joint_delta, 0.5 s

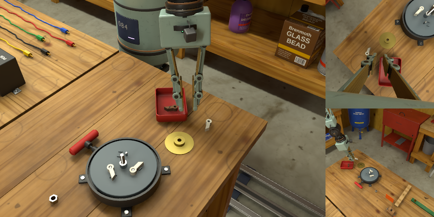R joints -52 33 132 5 -1 11, 435 517 74, 18 22 -96, 60 -80 -8, 24. Torso joints 151. Camera 963 853 660, -55 -45 -70, -62 78 -1

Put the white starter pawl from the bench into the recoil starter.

R484520415441646633500
